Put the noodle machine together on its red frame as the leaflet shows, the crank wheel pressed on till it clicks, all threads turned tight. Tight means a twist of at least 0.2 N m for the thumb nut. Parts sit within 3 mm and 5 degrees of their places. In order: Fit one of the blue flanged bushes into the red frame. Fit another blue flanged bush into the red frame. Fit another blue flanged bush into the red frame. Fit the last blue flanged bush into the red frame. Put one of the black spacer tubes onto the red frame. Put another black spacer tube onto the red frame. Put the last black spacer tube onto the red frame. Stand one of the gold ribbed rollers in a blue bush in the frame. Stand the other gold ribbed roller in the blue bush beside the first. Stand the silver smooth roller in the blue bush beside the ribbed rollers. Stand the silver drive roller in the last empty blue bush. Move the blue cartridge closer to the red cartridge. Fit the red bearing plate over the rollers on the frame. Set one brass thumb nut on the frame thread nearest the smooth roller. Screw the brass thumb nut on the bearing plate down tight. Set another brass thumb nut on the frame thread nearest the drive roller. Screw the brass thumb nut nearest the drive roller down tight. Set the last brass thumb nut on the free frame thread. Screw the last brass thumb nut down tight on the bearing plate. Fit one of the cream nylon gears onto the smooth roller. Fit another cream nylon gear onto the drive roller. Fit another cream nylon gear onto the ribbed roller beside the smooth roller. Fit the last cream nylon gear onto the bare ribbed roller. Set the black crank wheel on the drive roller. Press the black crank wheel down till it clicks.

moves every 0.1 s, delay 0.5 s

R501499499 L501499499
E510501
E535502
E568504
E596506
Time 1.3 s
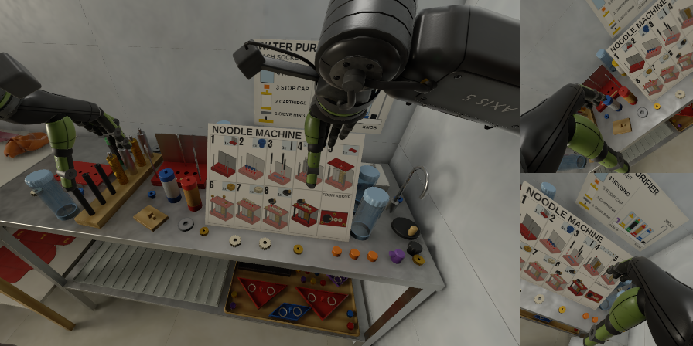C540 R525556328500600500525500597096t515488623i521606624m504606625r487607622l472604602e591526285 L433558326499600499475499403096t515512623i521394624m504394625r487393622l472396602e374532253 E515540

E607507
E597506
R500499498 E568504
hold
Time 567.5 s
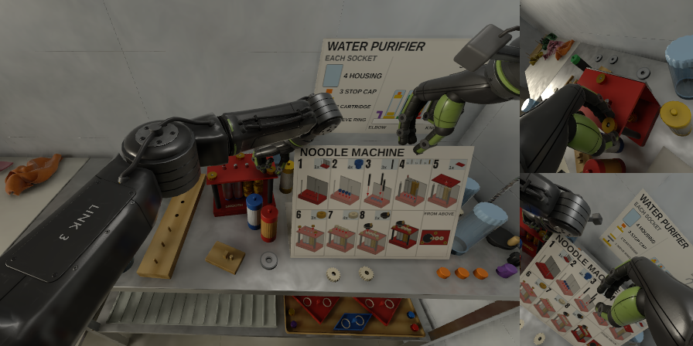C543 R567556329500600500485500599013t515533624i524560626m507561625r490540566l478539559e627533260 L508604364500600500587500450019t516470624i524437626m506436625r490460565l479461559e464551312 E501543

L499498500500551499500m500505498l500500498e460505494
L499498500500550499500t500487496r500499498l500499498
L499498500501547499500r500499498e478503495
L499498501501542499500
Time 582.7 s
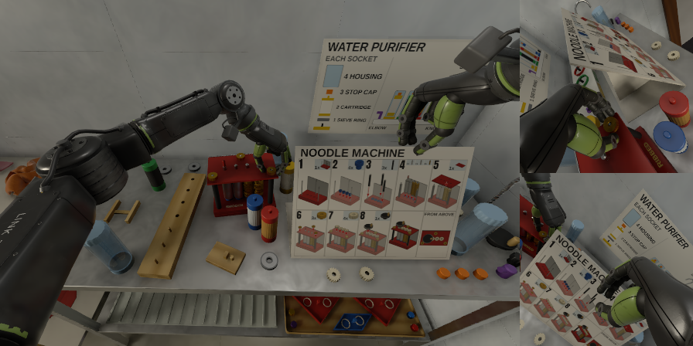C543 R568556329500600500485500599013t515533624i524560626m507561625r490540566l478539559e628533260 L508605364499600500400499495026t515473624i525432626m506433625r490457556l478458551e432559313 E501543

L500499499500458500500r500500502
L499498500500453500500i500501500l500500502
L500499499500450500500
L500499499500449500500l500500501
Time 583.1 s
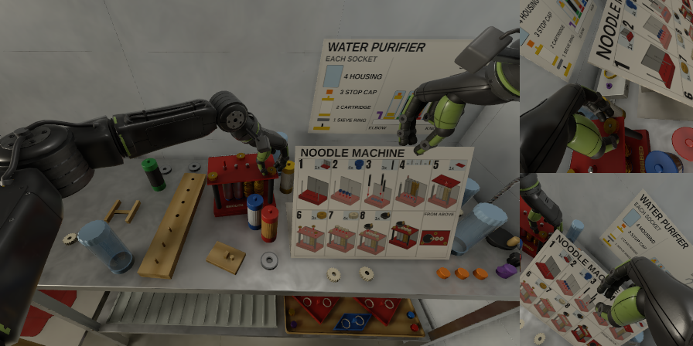C543 R568556329500600500485500599013t515533624i524560626m507561625r490540566l478539559e628533260 L509604364500600500420500440028t515474624i524431626m506432625r490459563l478460556e424552311 E501543

L499499499499448500500
L499499498499448500500l501501501e550502502
L499499498499448500500
L499499498499448500500
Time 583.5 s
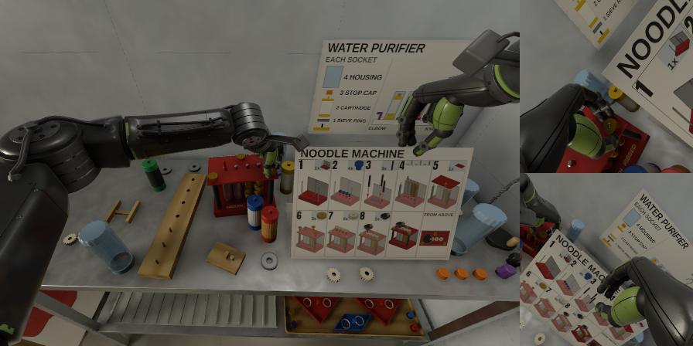C543 R568557329500600500485500599013t515533624i524560626m507561625r490540566l478539559e628533260 L508605364500600500470500405028t515474624i524431626m506432625r490460566l478460558e429551313 E501543

L499500497499452500500
L499501497499458501500e549505488
L499500497499464501500
L499499497500477500500
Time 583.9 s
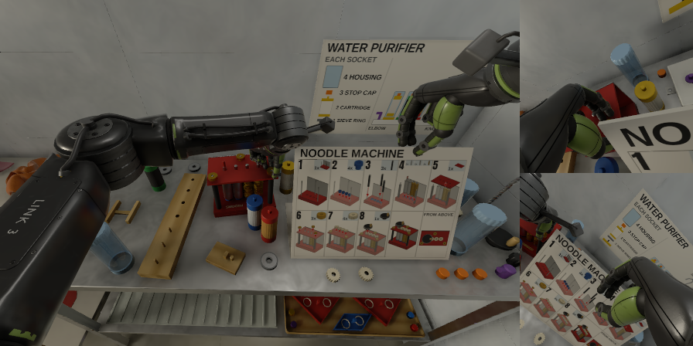C543 R568557329500600500485500599013t515533624i524560626m507561625r490540566l478539559e628533260 L508605364501600500543500410027t515474624i524432626m506432625r490460566l478461559e447551315 E501543

hold
hold
hold
L498499499500501500500t500496500i500506500m500505500
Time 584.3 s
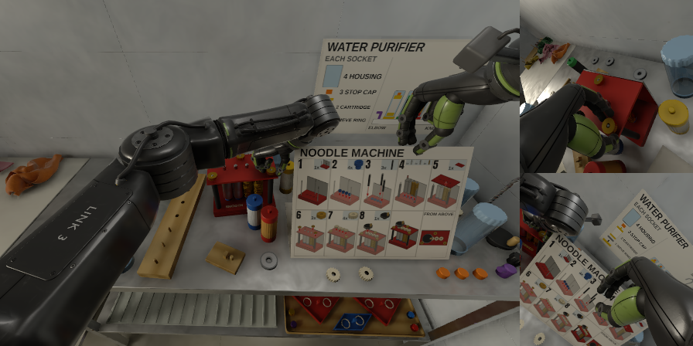C543 R567556329500600500485500599013t515533624i524560626m507561625r490540566l478539559e627533260 L508604364500600500591500459027t515474624i524432626m506432625r490460566l479461560e467553312 E501543

L499499499500502500500
L499499499500504500500t500496500i500506500m500505500
L499499499500507500500t500499500i499502500m501500500
L499499499500521499500t501494499i499504499m500502499r500500499l500500499
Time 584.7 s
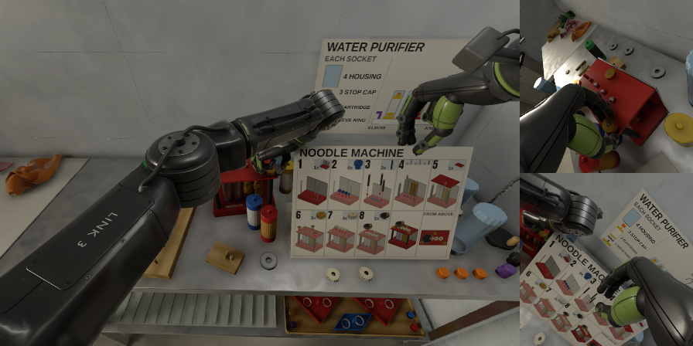C543 R567556329500600500485500599013t515533624i524560626m507561625r490540566l478539559e627533260 L508604364500600500598500479027t515474624i524432626m506432625r490460566l479461560e474554310 E501543

L499499500500535499500t501489497i499506498m500504498r500500497l501500497e463494511
L498499500500543500500t501488496i499507497m500506497
L498498500501548500500t501487497i499508498m500507498r500500497l501499497
L499498500501551500500m500506498r500500497l501500497e451492504
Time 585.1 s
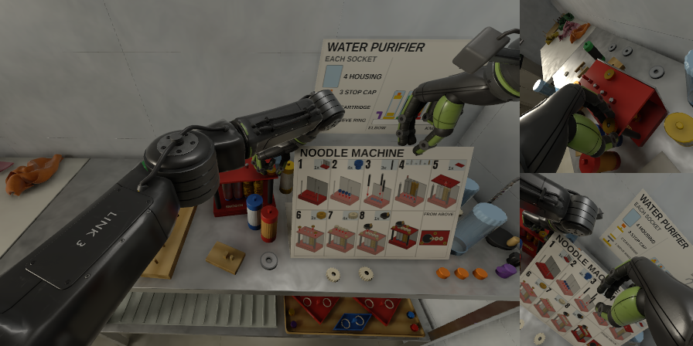C543 R567556329500600500485500599013t515533624i524560626m507561625r490540566l478539559e627533260 L508604364500600500597500476021t515472624i524437626m506436625r490460566l479461560e473554310 E501543

L499498500501552500500r500500497l500500498
L499498500500551499500i499506498r500500497l500500498
L499498500500551499500e455502495
L499498500501551499500t500487496r500499497l500499498
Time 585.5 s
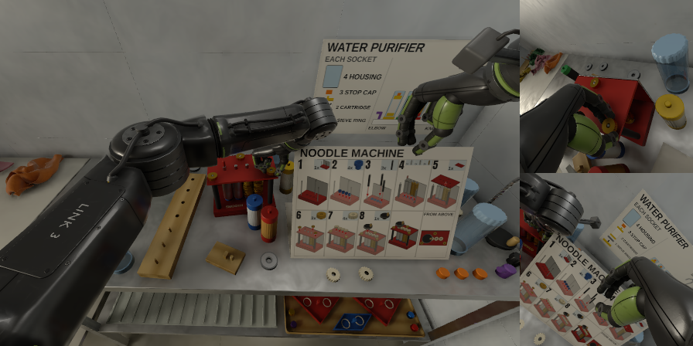C543 R567556329500600500485500599013t515533624i524560626m507561625r490540566l478539559e628533260 L508605364500600500577500436019t515471624i524438625m506437625r490460564l479461557e459552314 E501543

L499498500501551500500e470503494
L499498500501548499500
Re500499500 L499498501500544499500r500499499l500499499e487506497
L499498501500540499500
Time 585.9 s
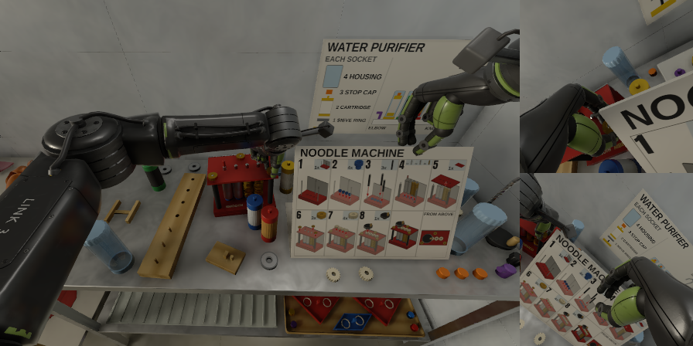C543 R568556329500600500485500599013t515533624i524560626m507561625r490540566l478539559e628533260 L508605364499600500512500401018t515471625i524438626m506438625r490460560l479461554e438550314 E501543

L499498501500539499500
L498498500500539499500r499499499l500499499
L498498500500541499500e521511505
L499498500500544500500
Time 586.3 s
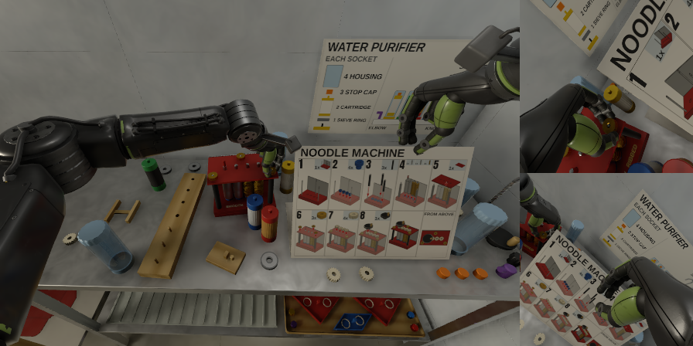C543 R568556329500600500485500599013t515533624i524560626m507561625r490540566l478539559e628533260 L509605364499600500441499419018t516471624i524438626m506438625r490459558l479460552e425552312 E501543

L499499500500544499500
L499499499500536499500
L499499499500527500500
L499499499500524501500t498488497i499509498m500504499r500499499
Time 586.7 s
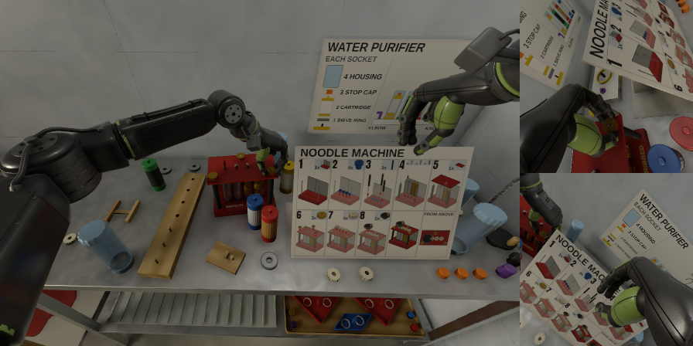C543 R568556329500600500485500599013t515533624i524560626m507561625r490540566l478539559e628533260 L508605364499600500406499465018t516471624i524437626m506438625r490458557l478459551e426557312 E501543

L498500498500523500500
L498500497500516500500
hold
L498500498
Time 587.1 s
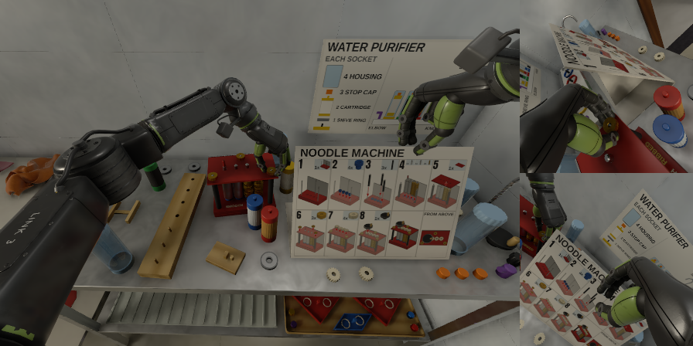C543 R568556329500600500485500599013t515533624i524560626m507561625r490540566l478539559e628533260 L508605364500600500403500524018t516470624i524437626m506438625r490458556l478458551e440560314 E501543

hold
hold
L498500498500497501500t499490497i499507498
L498500499500493501500t500495499i500503499m500502499
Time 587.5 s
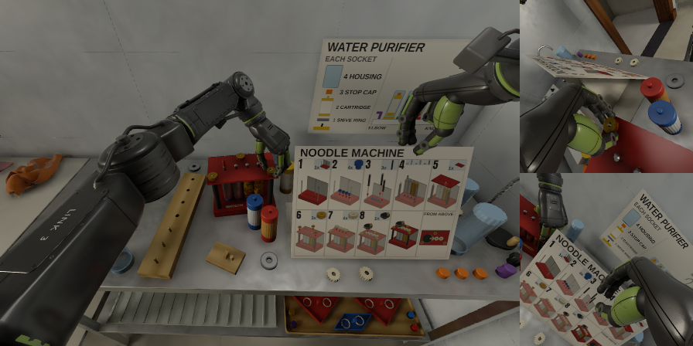C543 R568556329500600500485500599013t515533624i524560626m507561625r490540566l478539559e628533260 L508604365501600501415500553018t515470624i524437626m507438625r490457556l478458551e456557314 E501543

L498500499500484500500t500501500i500499500m500499500
L498500499500475500500t501503500i500497500m500498500e456505502
L498499499500471499500t501504500i499495500m500496500
L499499499500467499500t501504500i499495500m500497500
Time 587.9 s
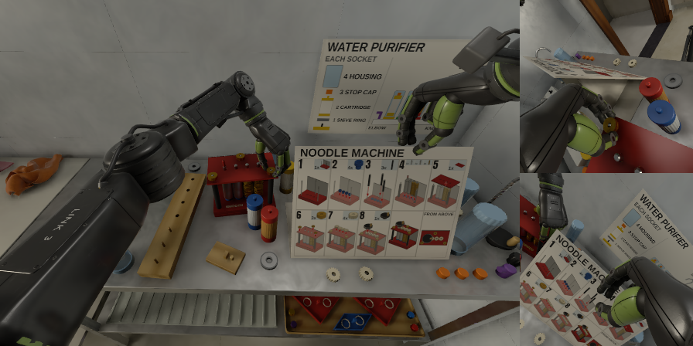C543 R567556329500600500485500599013t515533624i524560626m507561625r490540566l478539559e628533260 L508604365501600500415500553018t515470624i524437626m507438625r490457556l478458551e458557314 E501543

L500499500500461500500t500501500e460495494
L500498499500457500500i500498500m500499500e465484494
L500498498500459499500i500498500m500498500r500500501
L500498498499462499500i500498500r500501501l500501501
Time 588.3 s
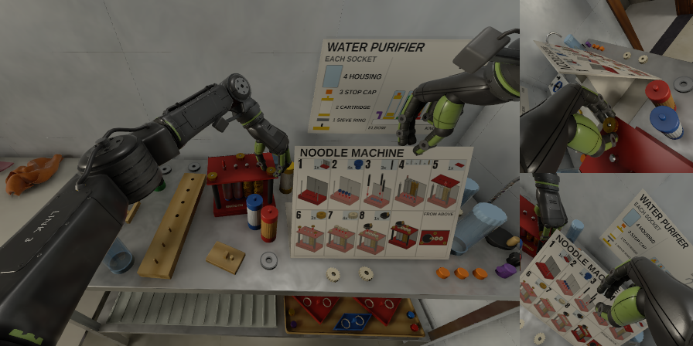C543 R567556329500600500485500599013t515533624i524560626m507561625r490540566l478539559e628533260 L508605365499600500406499534021t514472624i525436626m507435626r490457556l478458551e445559315 E501543

L500498498499463499500i500500499r500501502e494475497
L500498499500463499500r500502506l501502505e500482499
L499499499500463499500i500501500m500501500r500501504l501501503e504499501
L499500499499459500500i500501500l501501506e512512504
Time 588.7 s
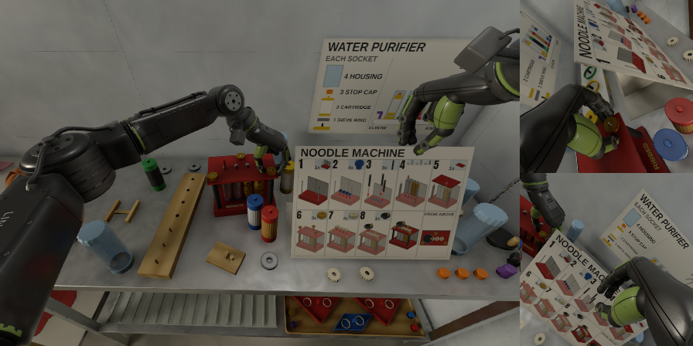C543 R568556329500600500485500599013t515533624i524560626m507561625r490540566l478539559e628533260 L508605365499600501402499479028t515475624i524431626m507433626r490457556l478458551e428556312 E501543

L499499499499453500500r500500502
L500498499500449500500l500501504
L500499499500448500500r500500502
L499499499500448500500r500500502
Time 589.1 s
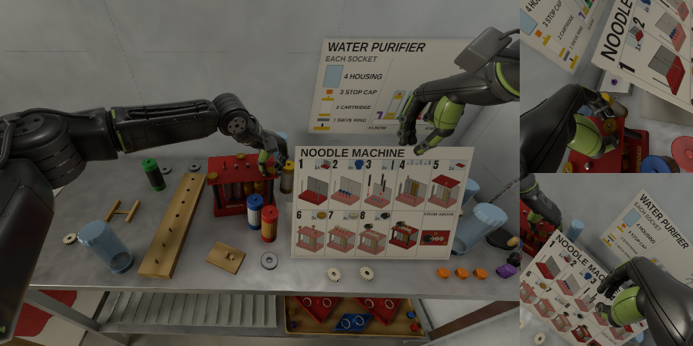C543 R568556329500600500485500599013t515533624i524560626m507561625r490540566l478539559e628533260 L508605364500600500428500431028t515474624i524431625m507431626r490459559l478459553e424547311 E501543

L499499499499448500500r500500502
L499499498499447500500r500500502e552503499
L499500498499448501500
L499500497499452501500e553503492
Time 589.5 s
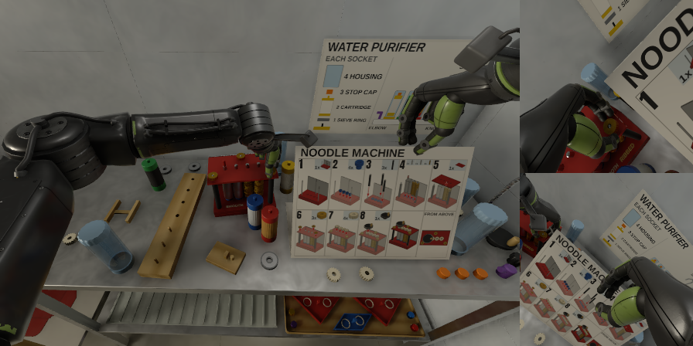C543 R568556329500600500485500599013t515533624i524560626m507561625r490540566l478539559e628533260 L509604364500600500485500401028t515474624i524431625m507432626r490459563l479461559e432549313 E501543

L499500497499457500500
L499499498500462500500m499499500
L499500497500476500500
L499500497500491500500
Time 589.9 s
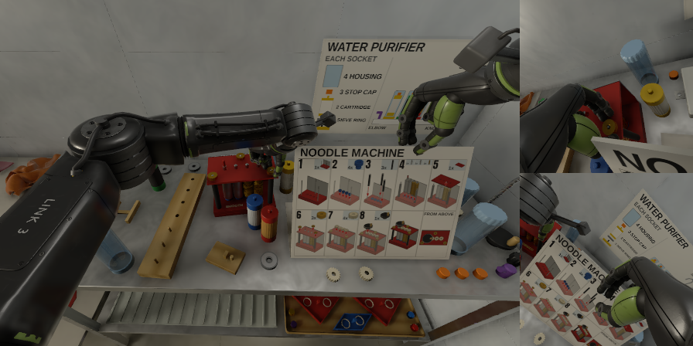C543 R568556329500600500485500599013t515533624i524560626m507561625r490540566l478539559e628533260 L508604365501600500558500419028t515474624i524431625m507432626r490460565l478461560e451550314 E501543

L497499499
L498499499
Lt500496500i500504500m500504500
L499499499500501500500m500505500
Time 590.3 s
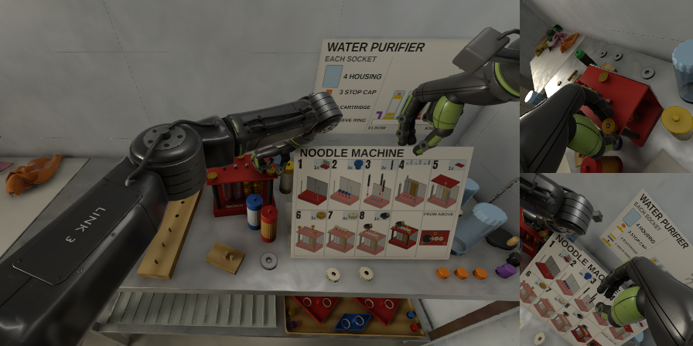C543 R567556329500600500485500599013t515533624i524560626m507561625r490540566l478539559e627533260 L508604364500600500596500471028t515474624i524431625m507432625r490460566l478461560e471553310 E501543

L499499499500502500500t500496500i500505500
L499499499500504500500t500501500i500505500m500505500
L498499499500506500500t500499500i499500500m500501500
L499499499500519500500t501494498i499501499m500502498r500500499l501500499
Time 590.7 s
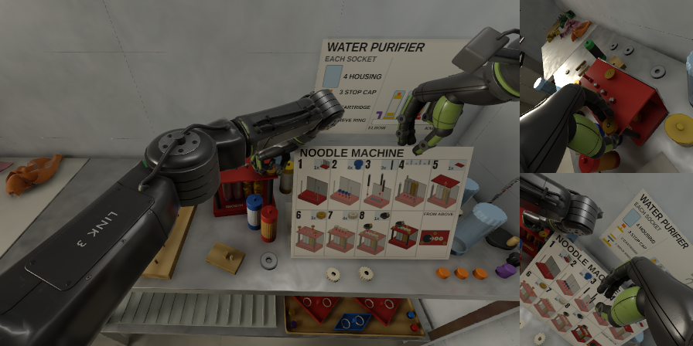C543 R567556329500600500485500599013t515533624i524560626m507561625r490540566l478539559e627533260 L508604364500600500598500479028t515474624i524432625m506432625r490460566l478461560e474553309 E501543

L499499499500534500500t501488497i499503499m500504498r500500497l501500497e463492510
L498499500501543499500t501487497i500505499m500505498
L498498500501548499500t500489497r500500497l501500497e453489508
L498498500501550500500t499488497i500505499m500506498r500500497l501499497
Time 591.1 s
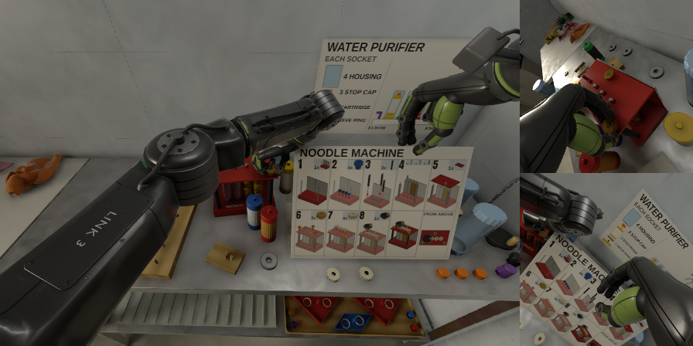C543 R567556329500600500485500599013t515533624i524560626m507561625r490540566l478539559e627533260 L508604364500600500597500476021t515472624i524436625m506436626r490460566l478461560e473553310 E501543

L498498501501551500500
L498498501500551500500m500505498r500500497l500500498e453497498
L498498501500552500500l500500498
L499498501501552499500t497487496r500499497l500500498
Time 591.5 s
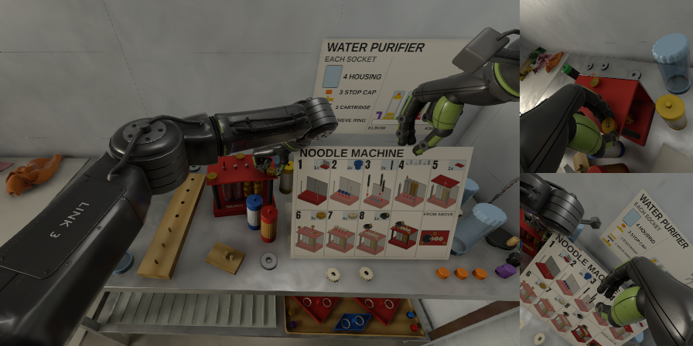C543 R567557329500600500485500599013t515533624i524560626m507561625r490540566l478539559e627533260 L508605364500600500578500437018t516470624i523437625m506437625r490460563l479461557e459551313 E501543

L499498501501551499500e467507494
L499498501501547499500i499505498m501502499l500499499e478501495
L500498501501543499500
L500498500500540499500t494489497i499506498m501501500r499499499l500499499
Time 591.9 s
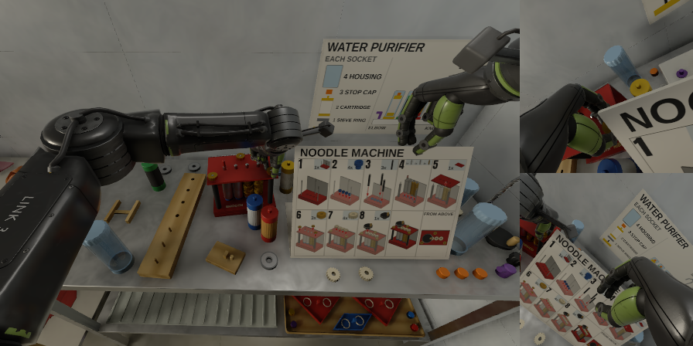C543 R568556329500600500485500599013t515533624i524560626m507561625r490540566l478539559e628533260 L508605364499600500514500401018t517471624i524437625m506438625r490460560l479460554e439548314 E501543

L500498500500539499500
L500498499500540499500
L500498499501541500500t492489496r500499499l500499499e519513505
L500499499501544500500
